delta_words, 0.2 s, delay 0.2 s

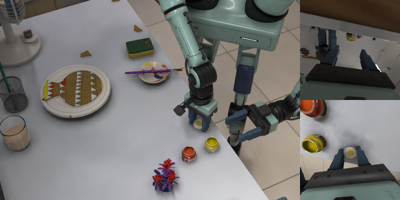R 121 1145 906, 0 100 0, -76 0 65, 40. L 228 1110 854, -91 0 -42, 42 0 -91, 66. Camera 1910, -2 75 66, 100 3 0

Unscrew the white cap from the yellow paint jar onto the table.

R up 5 open 18 L right 0
